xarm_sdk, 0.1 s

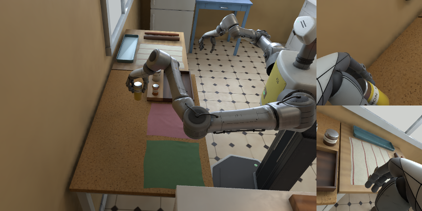R 447 -461 192, -1 0 -100, 92 -39 0, 54, tips 13 16 134, 25 85 135, 6 86 135, -11 86 132. L 773 50 166, 0 0 -100, -100 8 0, 36, tips 14 -23 134, 25 -74 136, 6 -77 136, -11 -70 131. Base. Camera 509 969 871, 12 -75 -65, -98 -20 5
right.set_servo_cartesian([447.0, -460.7, 191.5, -179.7, 0.2, 67.1])
right.set_gripper_position(439)
right.move_thumb(12.9, 15.6, 133.7)
right.move_index(25.2, 85.1, 135.2)
right.move_middle(6.1, 85.6, 135.3)
right.move_ring(-11.4, 85.8, 131.6)
left.set_servo_cartesian([772.9, 49.5, 166.4, 179.8, 0.1, -94.7])
left.set_gripper_position(296)
left.move_thumb(14.1, -23.2, 134.0)
left.move_index(24.8, -73.9, 135.5)
left.move_middle(6.0, -77.1, 135.6)
left.move_ring(-11.1, -69.5, 131.2)
base.move(0.0, 0.0, 0.0)

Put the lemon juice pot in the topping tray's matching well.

right.set_servo_cartesian([446.9, -460.8, 191.6, -179.8, 0.2, 67.1])
right.set_gripper_position(442)
right.move_thumb(13.2, 15.7, 133.8)
right.move_ring(-11.3, 86.0, 131.6)
left.set_servo_cartesian([761.4, -4.3, 166.3, 179.8, 0.1, -96.2])
left.set_gripper_position(174)
left.move_thumb(14.1, -40.1, 130.1)
left.move_index(23.8, -65.0, 133.5)
left.move_middle(5.9, -69.2, 133.0)
